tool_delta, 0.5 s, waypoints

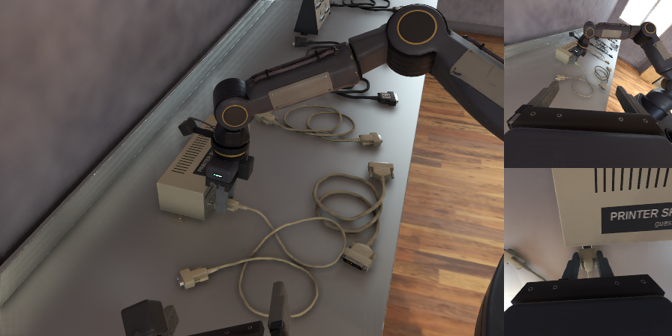R -47 669 765, -9 100 3, 31 0 95, 31. L -26 437 331, 11 34 93, 95 -33 0, 110. Camera 711, 0 61 79, 100 -1 0

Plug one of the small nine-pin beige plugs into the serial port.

R512500501500500500469 L500500500
